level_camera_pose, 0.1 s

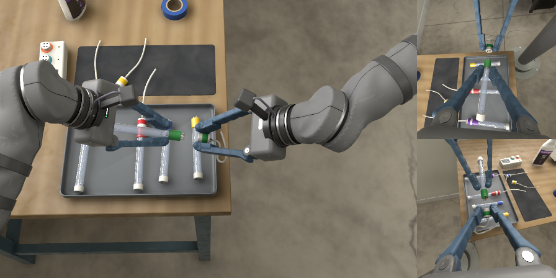R -8 764 336, -76 64 16, 9 -14 99, 17. L -88 752 341, 62 77 12, -10 23 -97, 13. Camera 903, 0 92 40, 100 0 0
R498691334424564516509486599017 L478688335562577512490523403013

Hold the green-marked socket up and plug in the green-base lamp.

R499691334424563515510488599000 L478687336562578513488526404000
